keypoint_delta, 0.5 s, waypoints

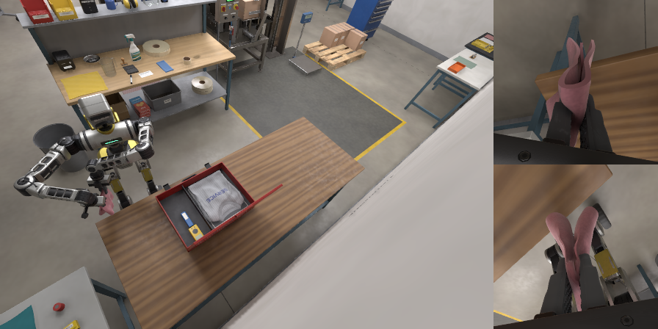R -693 1339 604, -4 97 25, -99 0 -15, 10. L -706 1340 693, 4 97 -26, 99 0 14, 10. Base. Camera 1512, 11 80 59, 99 -13 0

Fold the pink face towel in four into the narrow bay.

R500500499495500500504500501 L500500500496500500505500501 B504500507
